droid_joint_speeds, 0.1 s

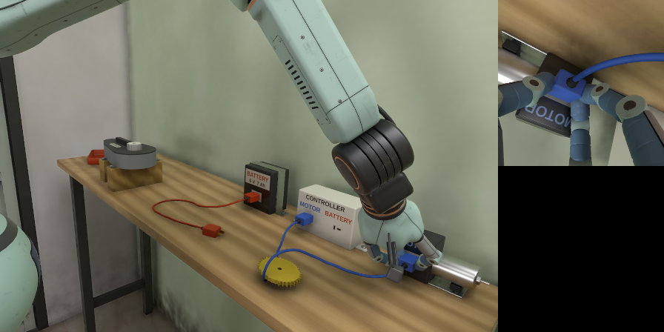R joints 49 53 87 -96 -30 -26, 498 -451 45, 62 -6 -78, 10 99 0, 14, tips 0 -34 145, 5 2 147, -4 2 147. Torso joints 286. Base. Camera -73 -582 335, 74 62 -26, 65 -76 5

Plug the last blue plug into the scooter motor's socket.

[0.00, 0.00, 0.00, 0.00, 0.00, 0.00, 0.83, 0.000, -0.181, 0.042, 0.159, 0.091, 0.134, -0.158, 0.088, 0.127, 0.000, 0.000, 0.000, 0.00]
